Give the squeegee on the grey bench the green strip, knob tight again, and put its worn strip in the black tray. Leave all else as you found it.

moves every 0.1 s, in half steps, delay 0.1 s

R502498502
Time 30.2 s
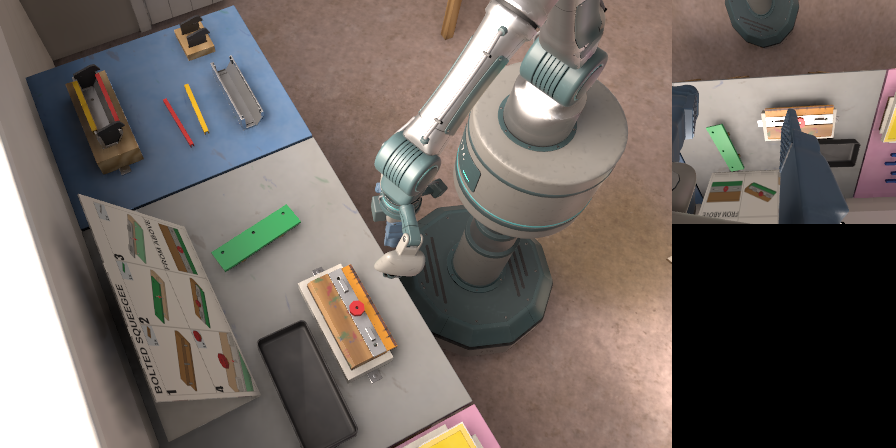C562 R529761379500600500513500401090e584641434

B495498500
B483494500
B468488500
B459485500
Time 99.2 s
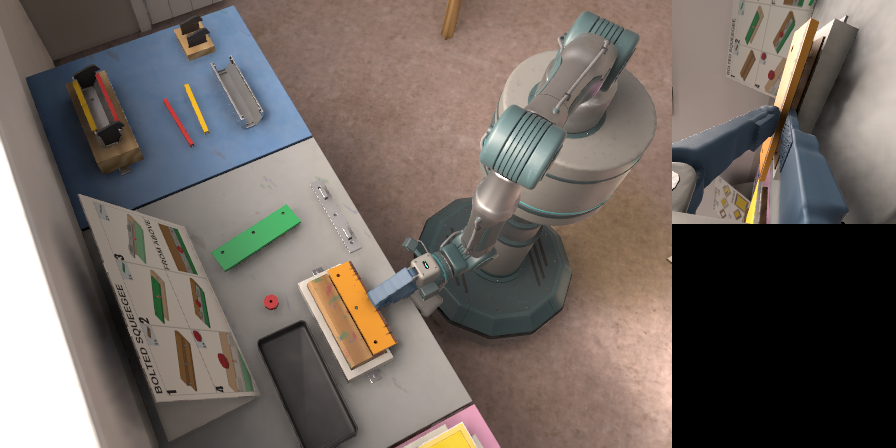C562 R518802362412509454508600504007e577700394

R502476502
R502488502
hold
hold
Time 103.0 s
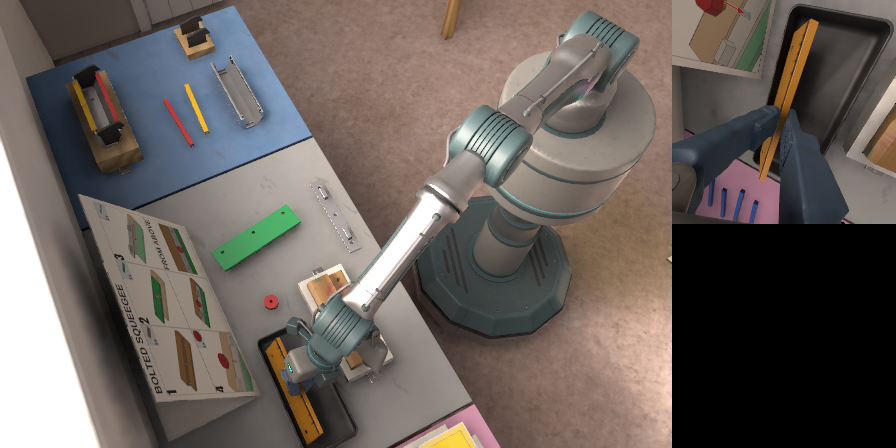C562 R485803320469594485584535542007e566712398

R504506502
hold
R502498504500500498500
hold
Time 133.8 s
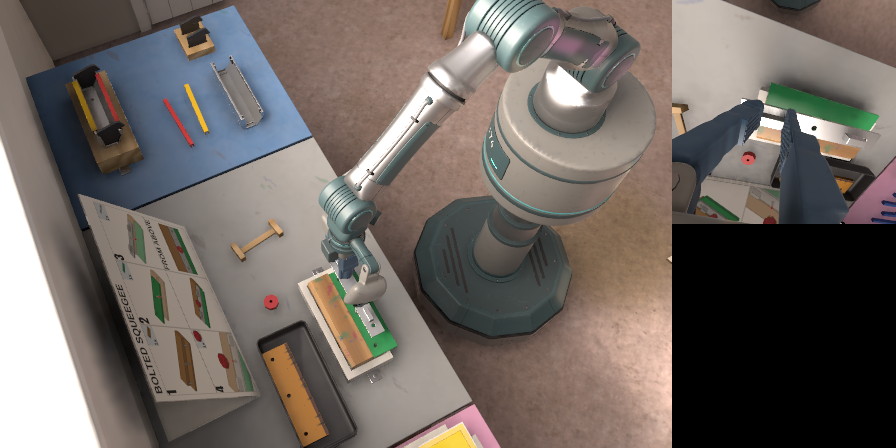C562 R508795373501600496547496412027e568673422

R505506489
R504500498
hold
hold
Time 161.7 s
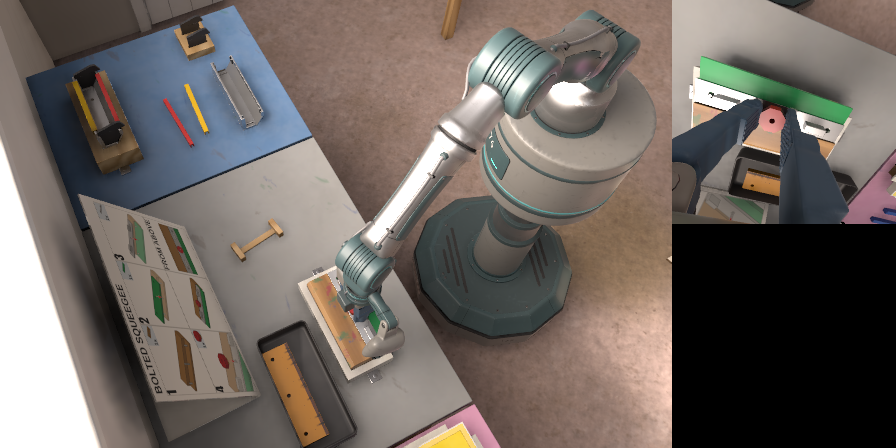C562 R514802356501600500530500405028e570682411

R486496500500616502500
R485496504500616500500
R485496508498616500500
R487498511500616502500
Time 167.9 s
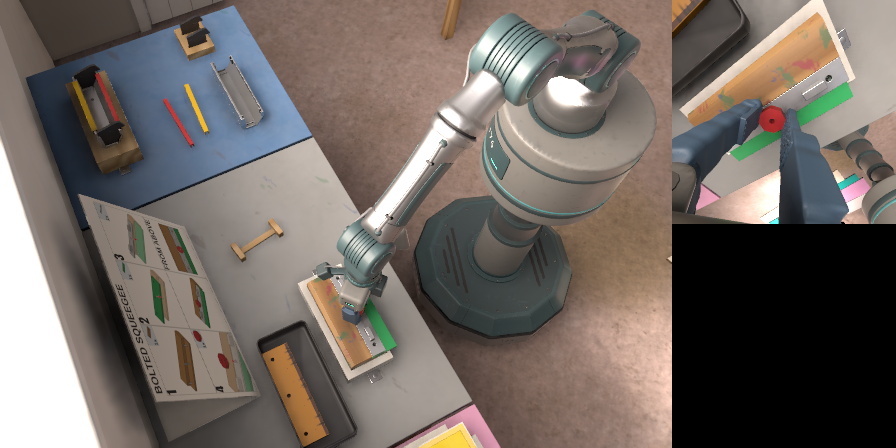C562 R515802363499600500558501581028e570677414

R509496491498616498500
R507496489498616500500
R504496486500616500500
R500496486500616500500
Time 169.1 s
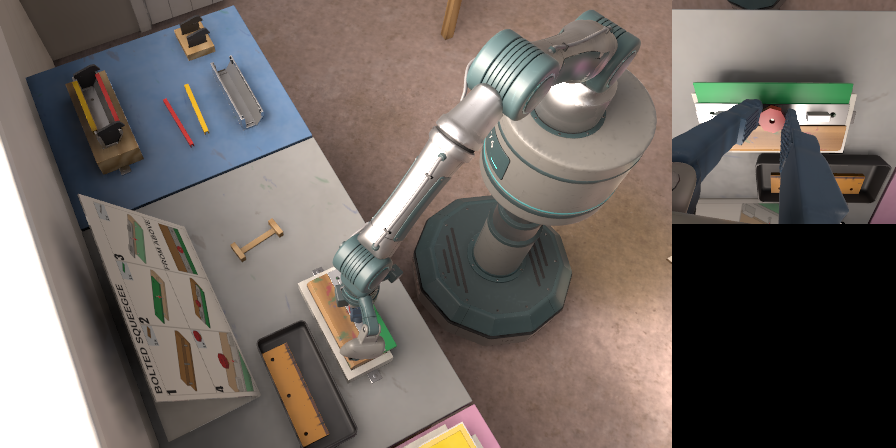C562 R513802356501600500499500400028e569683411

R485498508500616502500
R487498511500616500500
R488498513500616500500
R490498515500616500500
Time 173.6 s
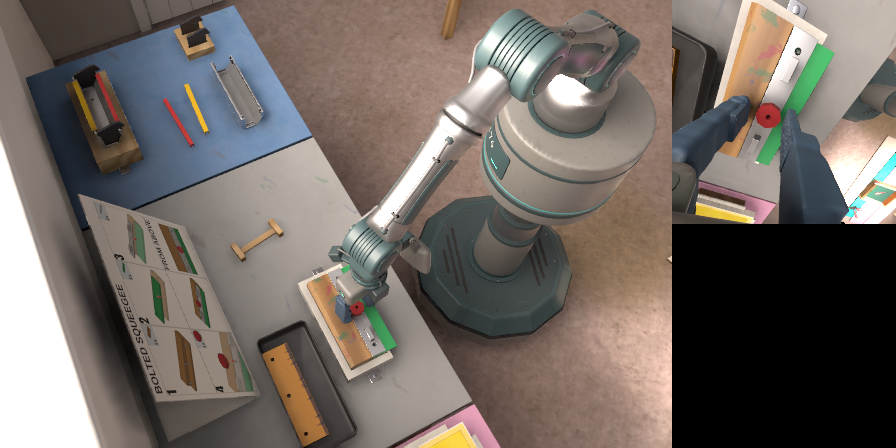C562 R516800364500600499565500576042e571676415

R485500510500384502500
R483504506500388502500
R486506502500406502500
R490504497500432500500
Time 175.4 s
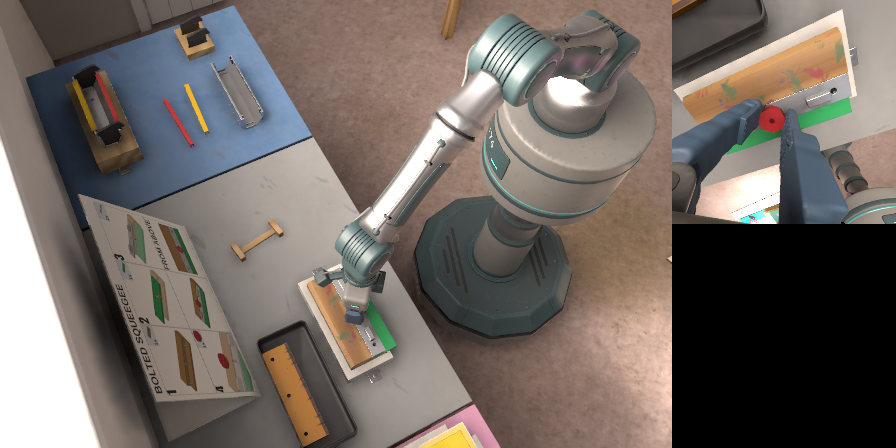C562 R515802363499600500539500592028e570677415

R513496493500616498500
R509496489500616500500
R507496489498616500500
R504496486498616500500
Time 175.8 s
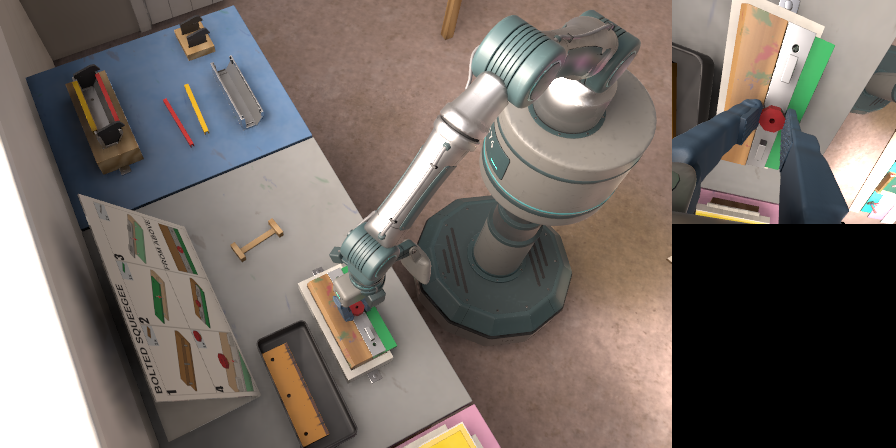C562 R517802361500600500595500531028e571678413

R500496486498616500500
R497496488498616500500
R493496489498616500500
R491496491498616500500
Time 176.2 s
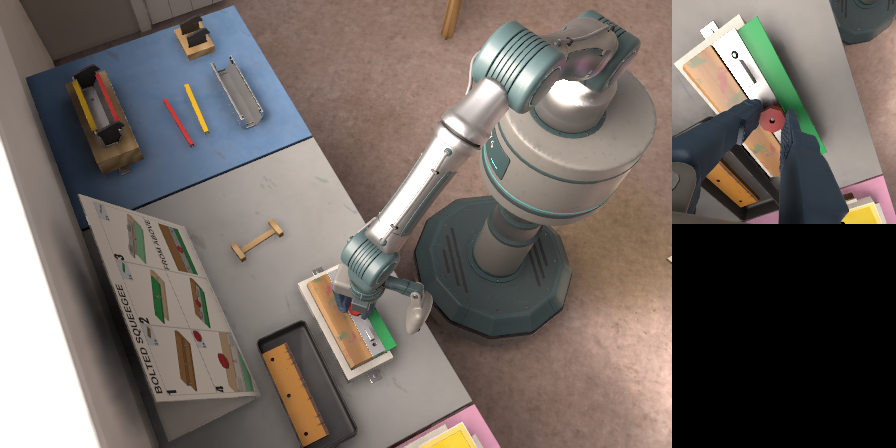C562 R516802358500600500587500450028e571680412

R489496493500616500500
R487496494500616500500
R486498498498616502500
R484498500498616502500
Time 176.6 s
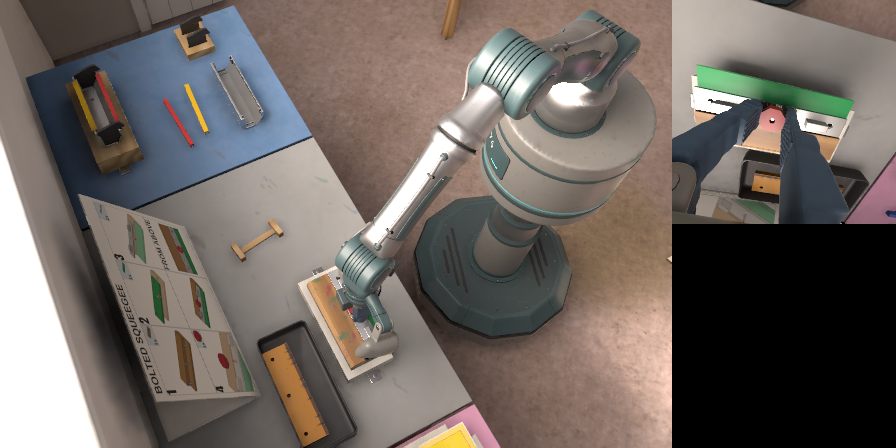C562 R514802356501600500520500402028e569682411

R483496504500616500500
R485496508500616500500
R487498511500616502500
R488498515500616502500
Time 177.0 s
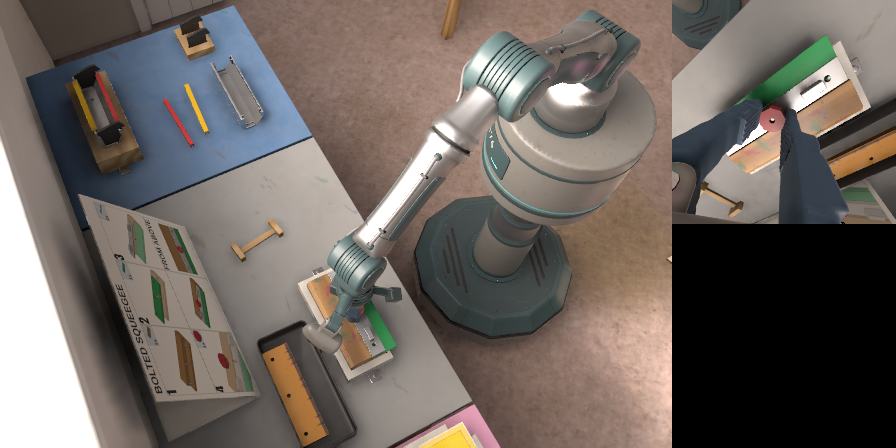C562 R511802357501600500440500420028e568683412

R492498517500616500500
R494498517500616500500
R498498520500616500500
R502496518500616500500
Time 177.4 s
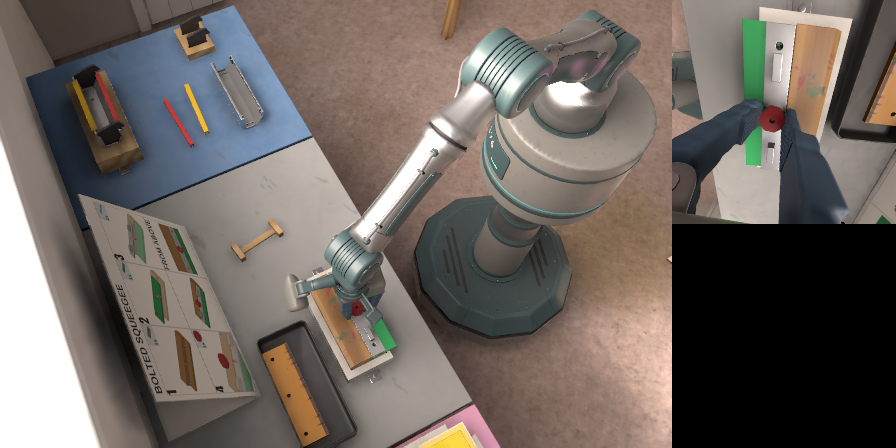C562 R510802359500600500400500492028e567682413

R504496519500608500500
R505496513500570500500
hold
R502496504500504500500
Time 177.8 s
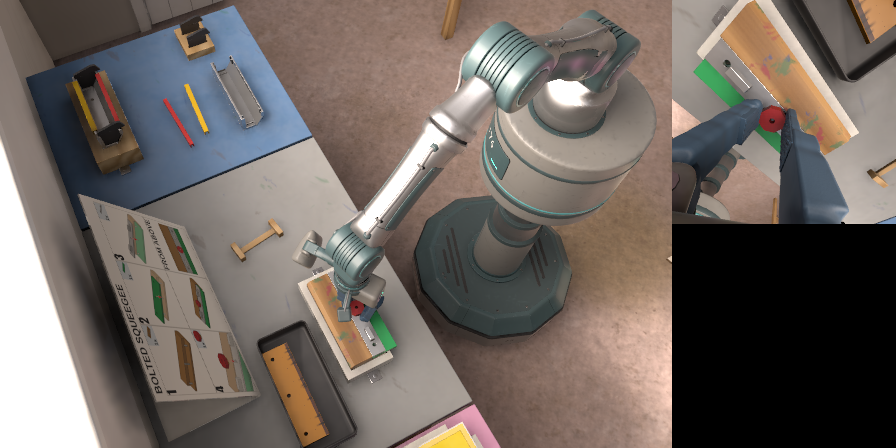C562 R510802362500600500414500552028e568681414

hold
hold
R500496504500498500514
hold
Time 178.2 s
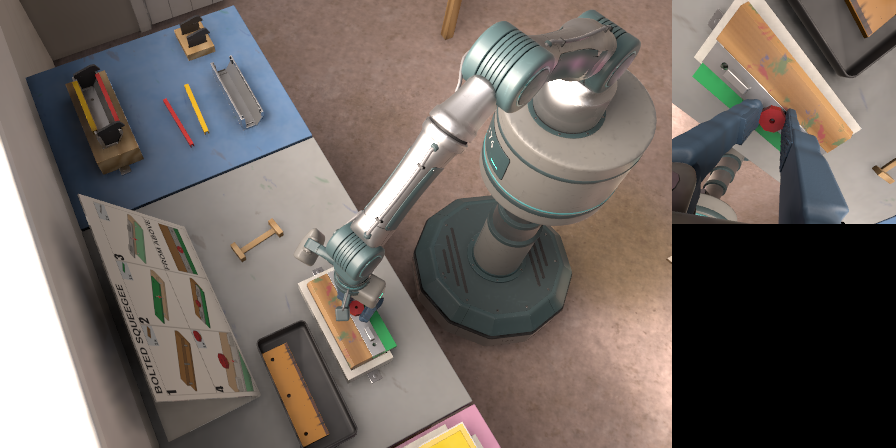C562 R510802362500600500415500552028e568681414

hold
hold
R502498502500496500500
R496494502500476500500
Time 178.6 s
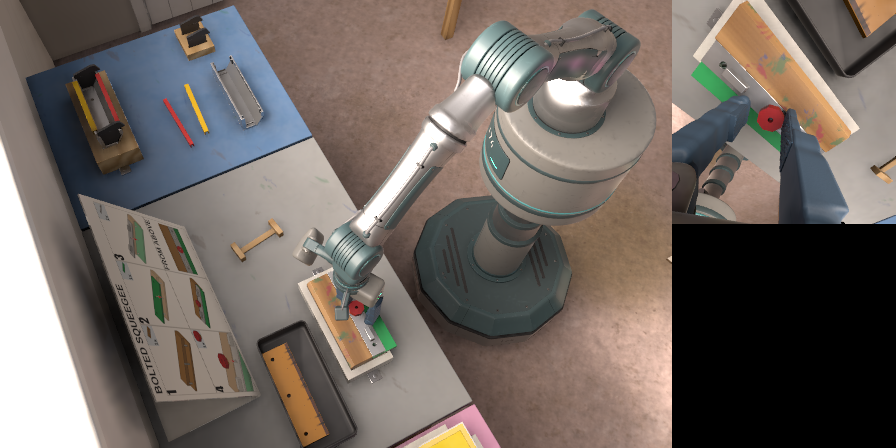C562 R510802362500600500414500551042e567681414

R490490499500452500500
R491488493500420500500
R498490486500396500500
R504492480498386500500
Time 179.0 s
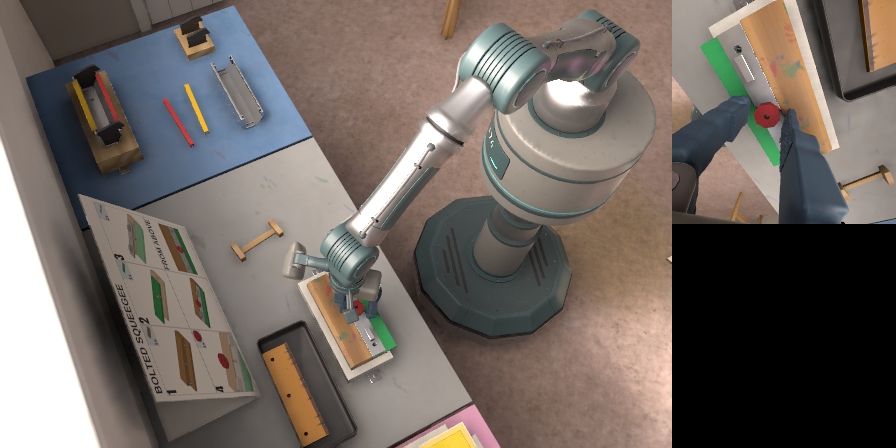C562 R508800360500600500400500501042e567683413

R508494483498384500500
R510496485500384502500
R514496485500384502500
R518496488500384500500
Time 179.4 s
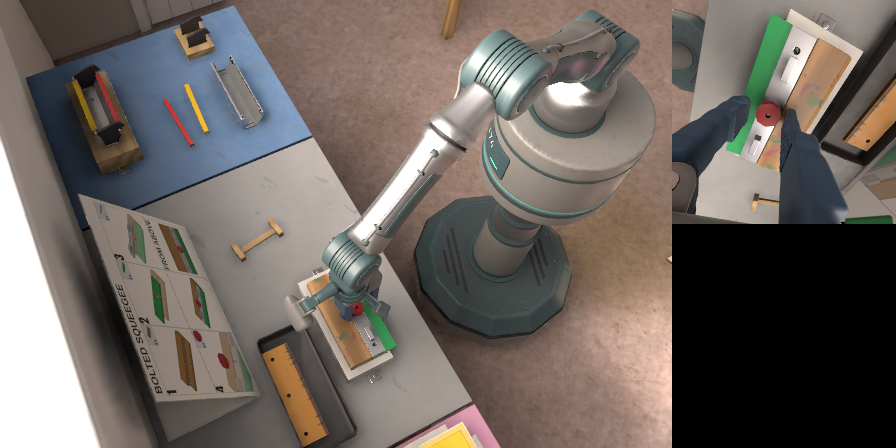C562 R510800356500600500433500426042e568683411

R519496492498384500500
R520496498498384500500
R524496503500384500500
R523498507500384500500
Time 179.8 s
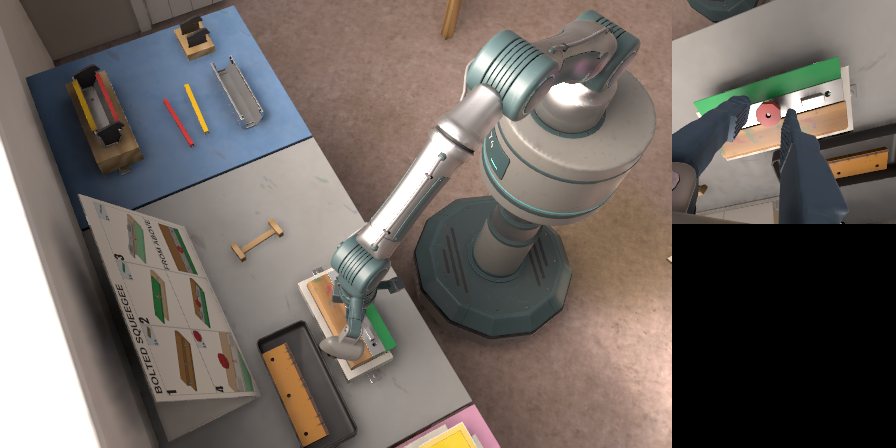C562 R514800355500600500511500401042e570682411

R521498508500384500500
R519498512500384500500
R516496516500384500500
R514496520500384500500
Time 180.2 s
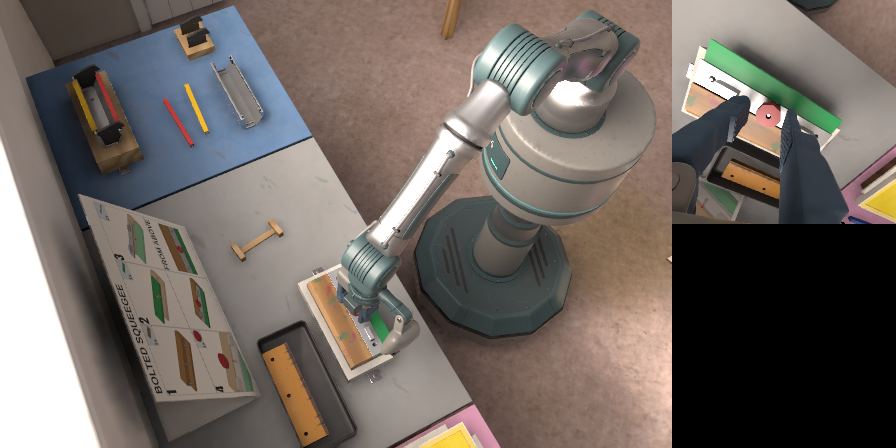C562 R517800357500600500581500442042e572679412

R509496523500384500500
R503496523500384500500
R499496522500384500500
R495498522500384500500
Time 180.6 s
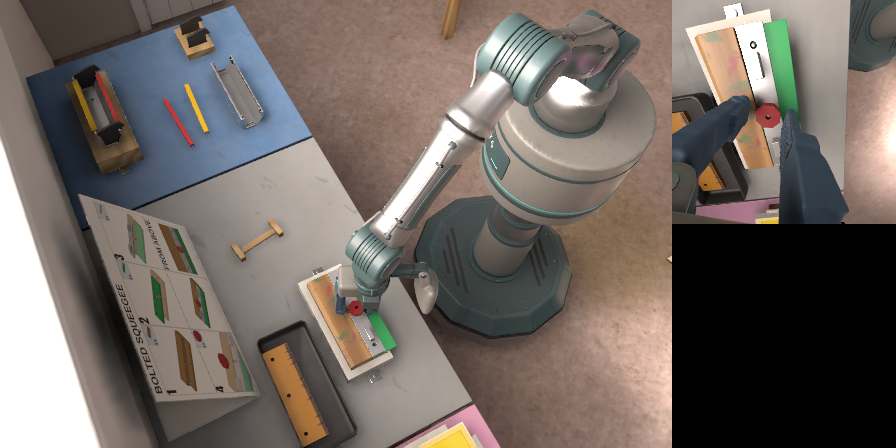C562 R518800361500600499597500522042e572676414

R493498521502384500500
R490498519502384500500
R486498515500382500500
R483502510500382500500
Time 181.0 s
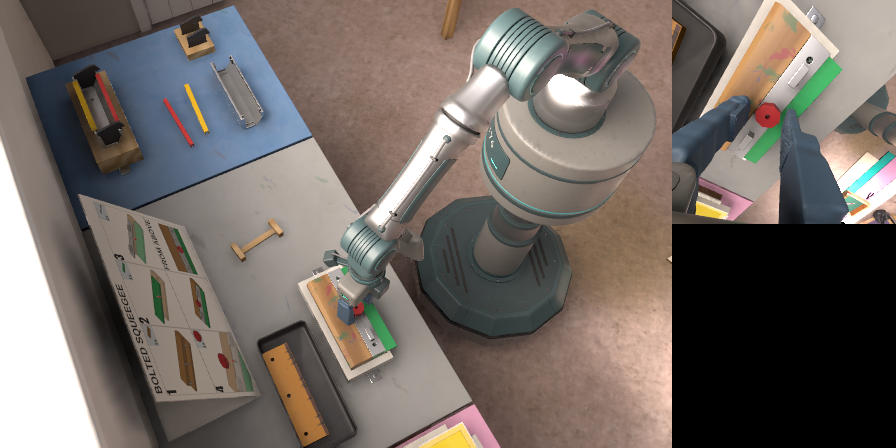C562 R516800364501600500548500588042e570676416

R483504508500388502500
R486504502500408502500
R490502497500432502500
R497502494500464502500
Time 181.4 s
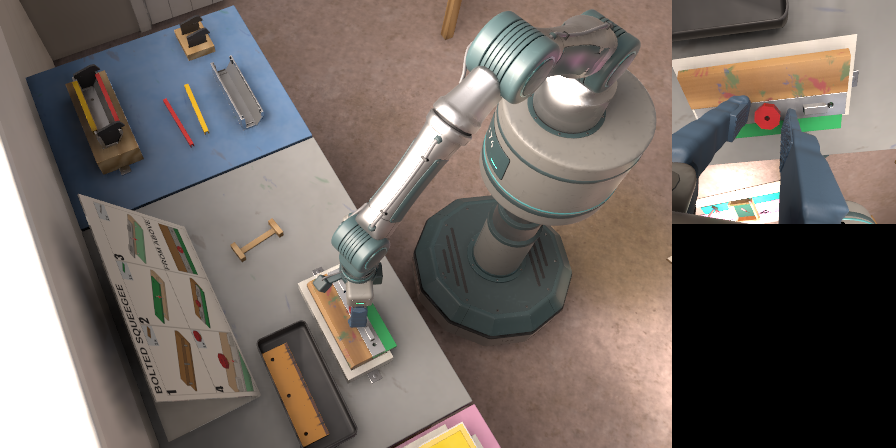C562 R512801364500600500482500598042e569678415

R500500496500488500460
R502496498500500500460
R502496500500500500460
R504496502500500500461
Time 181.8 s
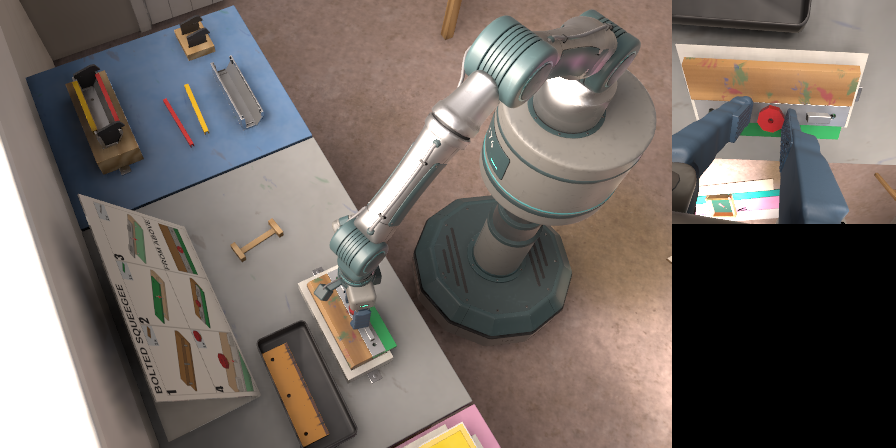C562 R512802363500600500476500597029e569679415

hold
hold
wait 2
R507496505498546500500
R513496506498592500500
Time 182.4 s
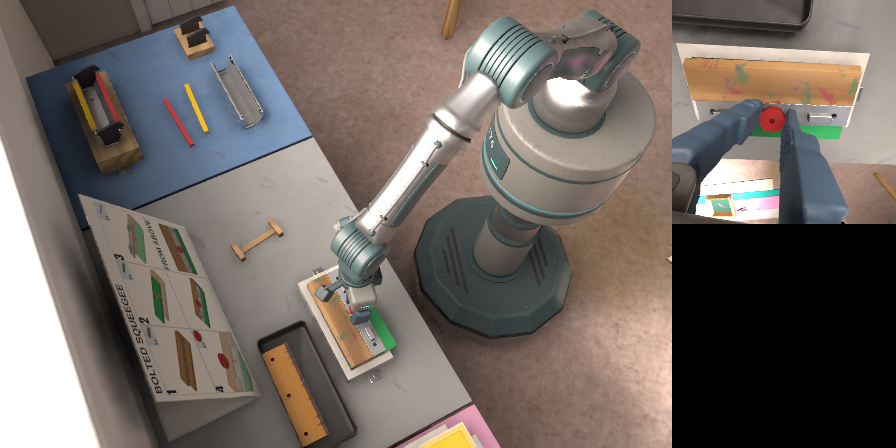C562 R512802363500600500479500598028e569679415

R516496502498614500500
R516496500500614500500
R515496496500614500500
R513496493500614500500
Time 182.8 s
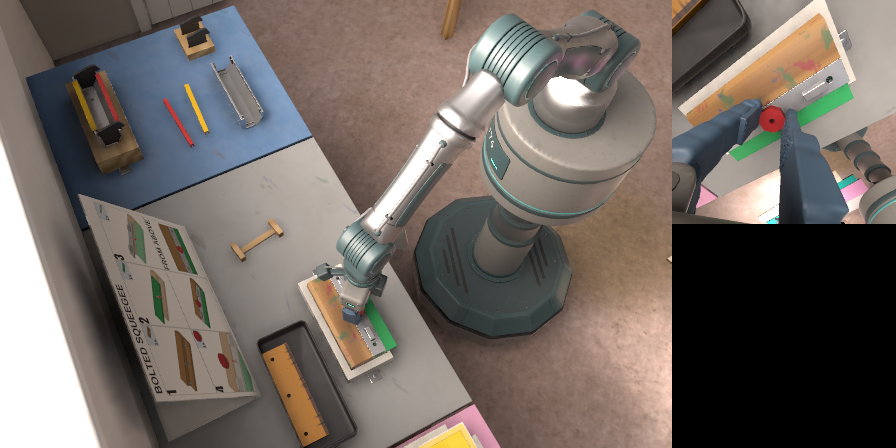C562 R515802363500600500555500583028e570678414

R511496491498614500500
R507496489498612500500
R503496488498612500500
R502496486500614500500
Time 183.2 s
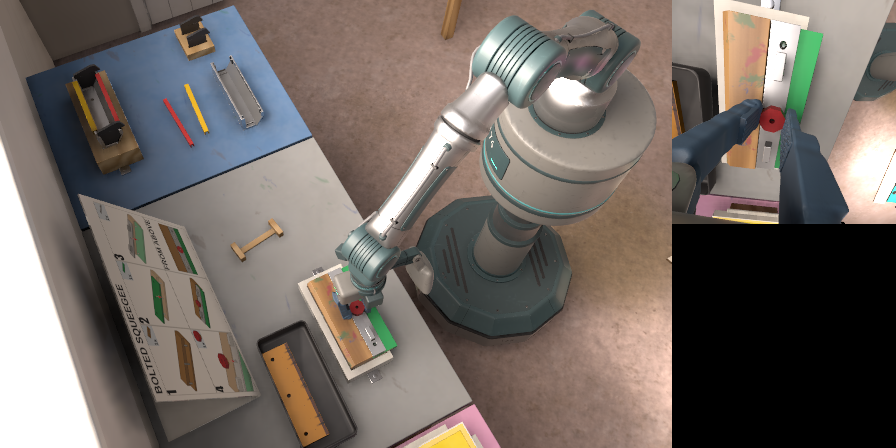C562 R517802361500600500599500516028e571678413

R499496488500614500500
R497496490500612500500
R493496489500612500500
R491496491500612500500
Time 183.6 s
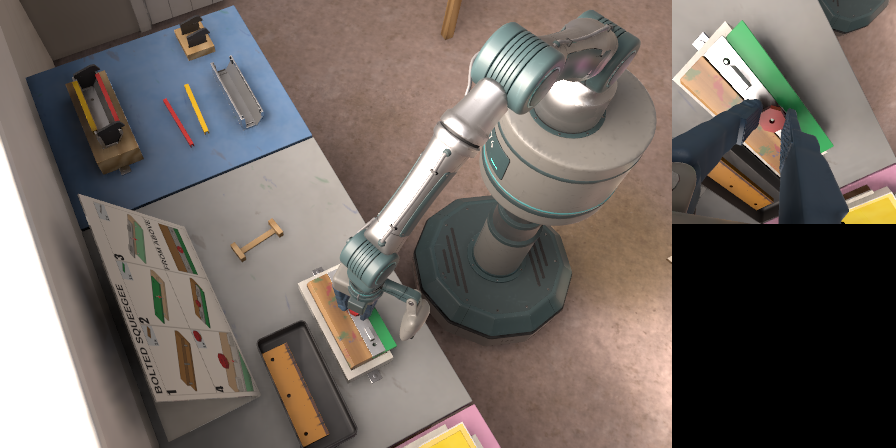C562 R516802358501600500579499439028e570680412

R489498495500614502500
R486498496500614502500
R486498500500612502500
R486498502500612500500
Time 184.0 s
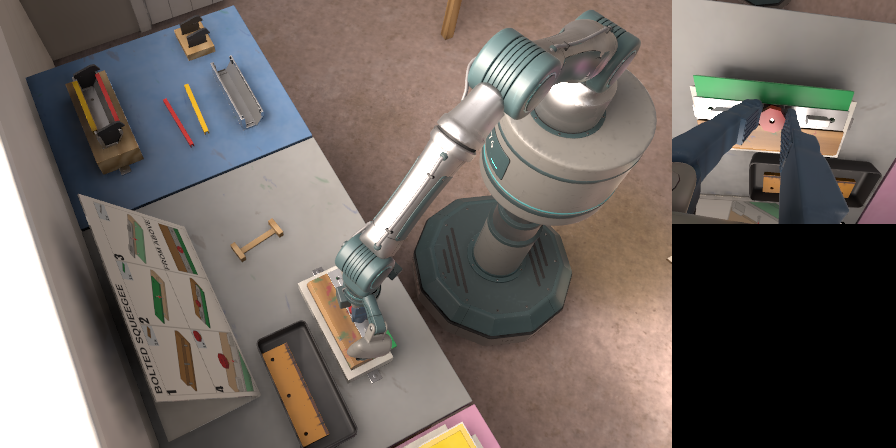C562 R514802356501600500508500400028e569682411

R487498507500612500500
R487498509500606500500
R493498507500568500500
hold
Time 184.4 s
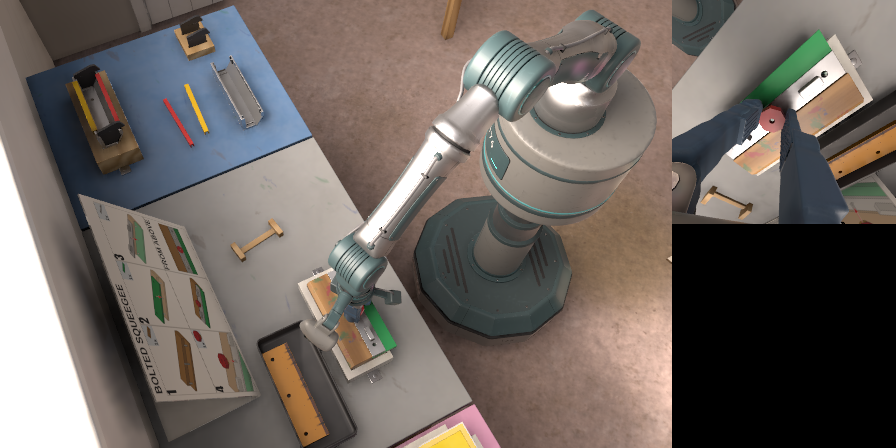C562 R511802357500600500437500422028e568683412

hold
R500498504500502500500
hold
hold
R497498506500526500500
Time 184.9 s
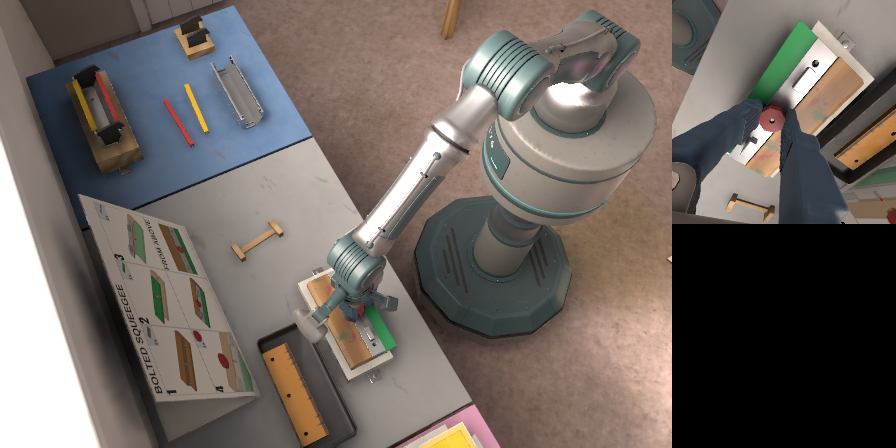C562 R511802357500600500434500425028e568683412

R497498508500548500500
R497498506500540500500
hold
hold
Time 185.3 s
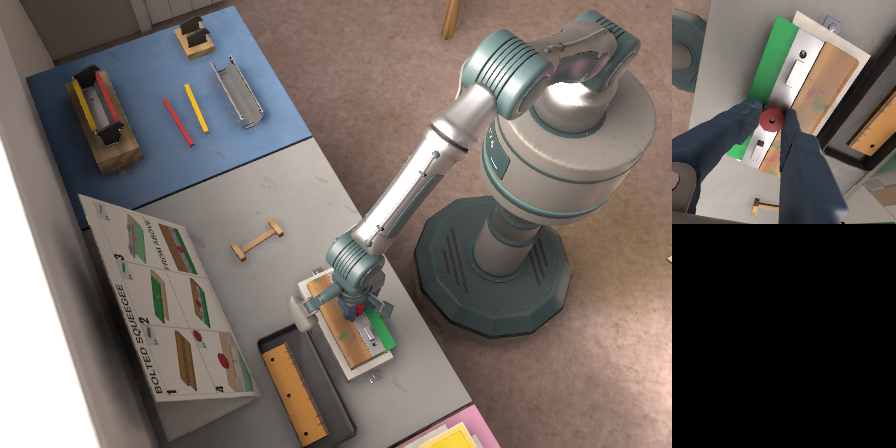C562 R510802357500600499419500442028e568683412

hold
R500496502500502500517
hold
hold
R504498504
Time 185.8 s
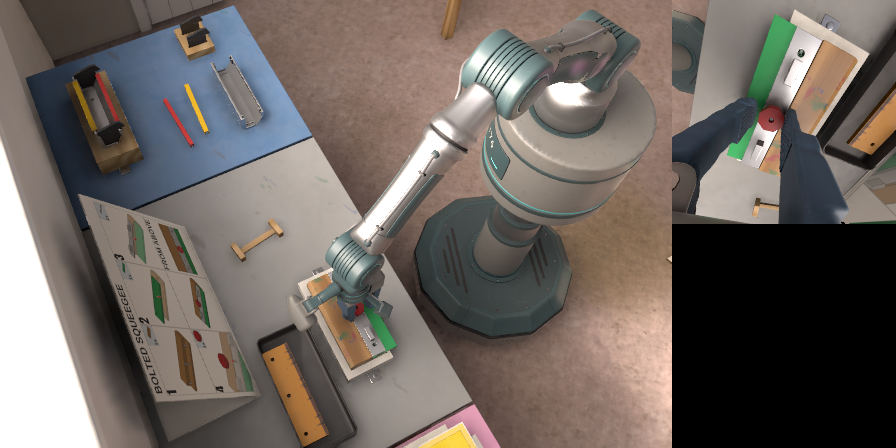C562 R510802357500600499418500442045e568683412

hold
hold
hold
R498494500
R496492498
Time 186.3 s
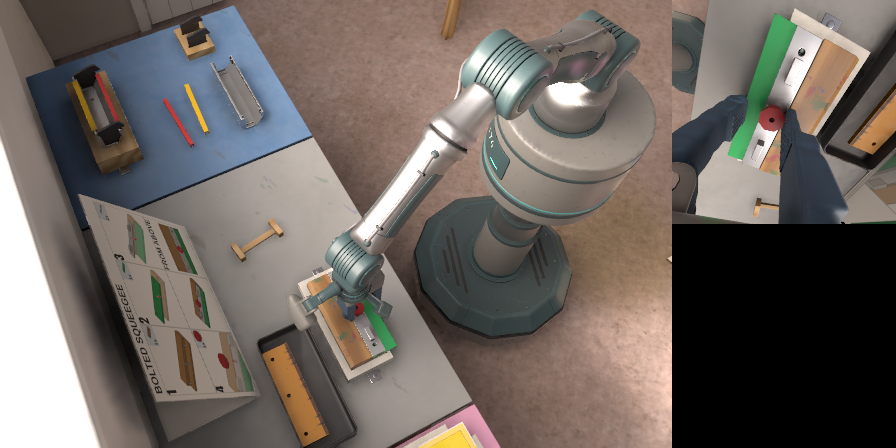C562 R510802358500600500418500442045e568683412

R496488498
R500484500
R504466504498498504500
R507448509495494505525
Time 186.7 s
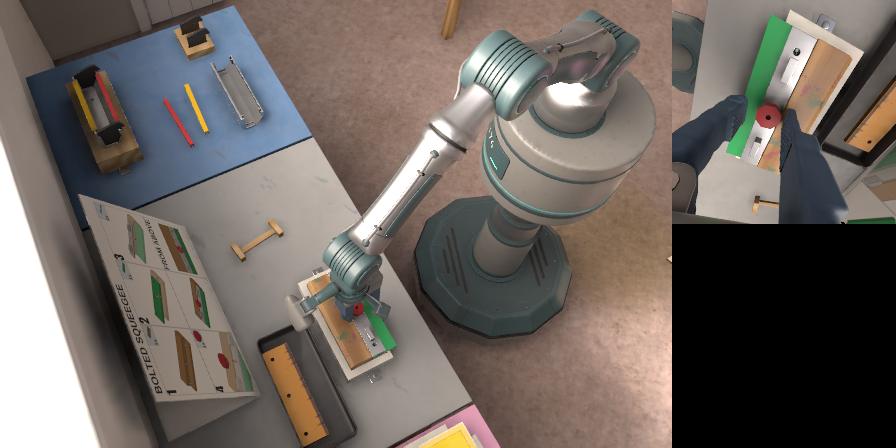C562 R509800357500600500418500442045e568682413

R512430516490484513500
R516424522486474520500
R525426531480464530500
R530434538480458536500
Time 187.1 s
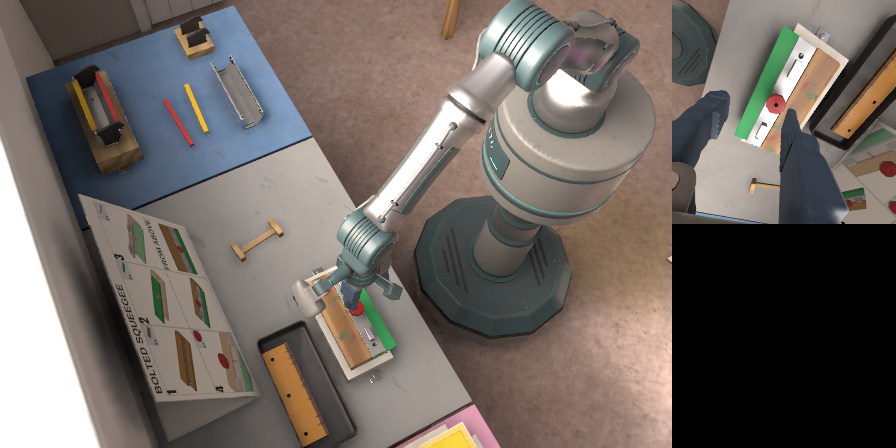C562 R512786360489599490428486432070e578664422

R532444538482460536500
R529454531484464532500
R520468520489474525500
R511478513494484517500
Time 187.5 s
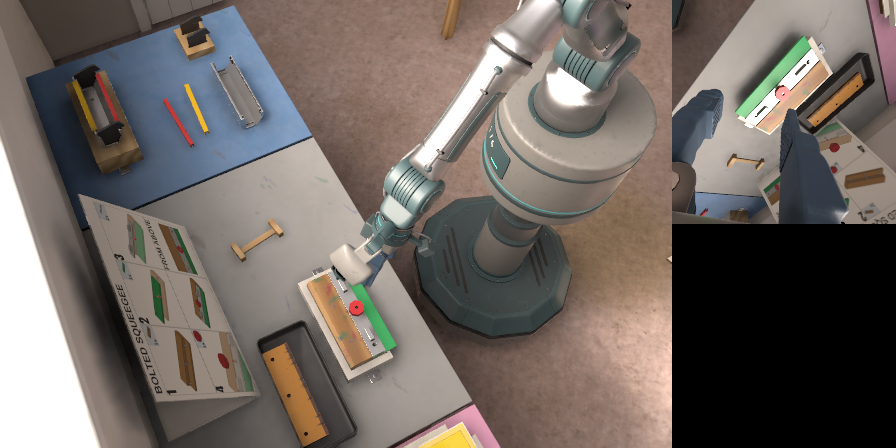C562 R518776367470591472456461419070e589651433

hold
R504494502500498502500
hold
hold
